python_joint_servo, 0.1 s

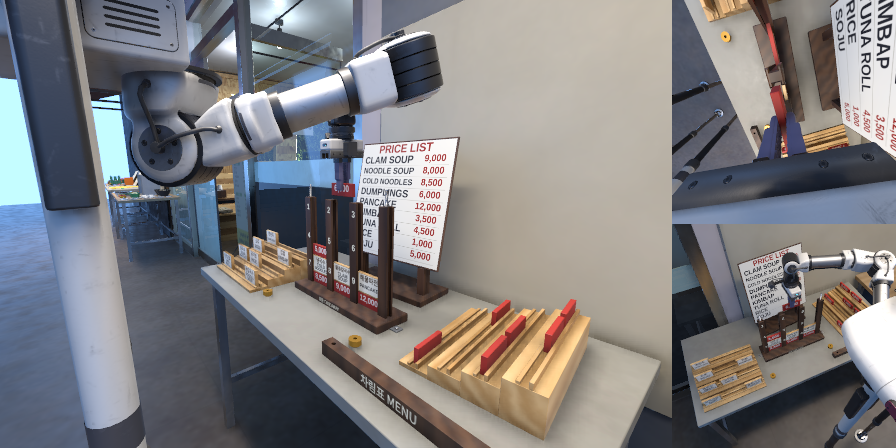R joints 40 107 -80 112 -71 93 -17, 660 138 335, 1 0 -100, 100 0 1, 9. Torso joints 657. Base. Camera 131 -537 391, 59 79 -18, 80 -60 -1
arm.servo_j([0.706, 1.864, -1.388, 1.951, -1.240, 1.622, -0.294])
arm.gripper.move(0.009)
torso.move(0.657)
base.move(0.000, 0.000, 0.000)

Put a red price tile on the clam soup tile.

arm.servo_j([0.678, 1.881, -1.414, 1.940, -1.247, 1.642, -0.284])
arm.gripper.move(0.000)
